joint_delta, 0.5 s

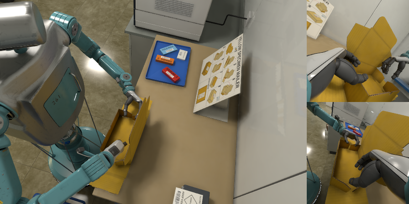R joints 39 46 -43 117 76 -67 -4, 383 -120 945, -21 16 -96, 52 86 3, 40, tips 15 19 124, 21 74 126, 4 74 125. L joints -1 33 -24 102 127 -27 -25, 396 84 919, -1 -99 -16, -99 4 -14, 41, tips 22 -22 124, 21 -78 125, 7 -77 125. Torso joints 347. Base. Camera 570 -396 1843, -8 54 -84, 96 26 7

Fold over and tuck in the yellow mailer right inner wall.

R263629660433737708541500t500500500i500500500m500500500 L497494501482502494494507t493505501i500500500m497498500 T499 B500500500
